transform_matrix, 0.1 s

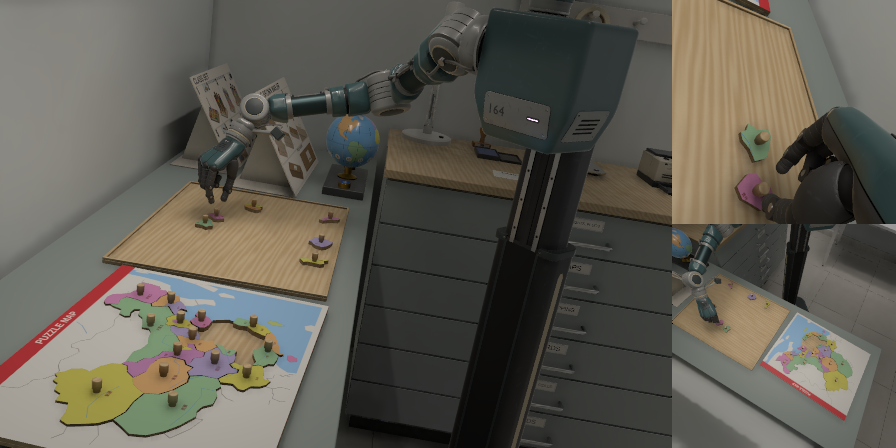R 299 -600 64, 0 -1 -100, 98 17 0, 11, tips 15 29 125, 15 65 125, 6 43 74, -10 40 66, -21 39 59. Base. Camera 1080 677 564, -63 -70 -33, -76 63 14
matrix: -0.174 0.985 0.005 0.299 0.985 0.174 -0.006 -0.600 -0.006 0.004 -1.000 0.064; gripper: 0.011; thumb: 0.015 0.029 0.125; index: 0.015 0.065 0.125; middle: 0.006 0.043 0.074; ring: -0.010 0.040 0.066; little: -0.021 0.039 0.059
base: 0.000 0.000 0.000

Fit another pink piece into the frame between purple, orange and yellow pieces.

matrix: -0.174 0.985 0.000 0.300 0.985 0.174 0.003 -0.598 0.003 0.001 -1.000 0.053; gripper: 0.010; thumb: 0.015 0.029 0.124; index: 0.015 0.064 0.125; ring: -0.010 0.040 0.065
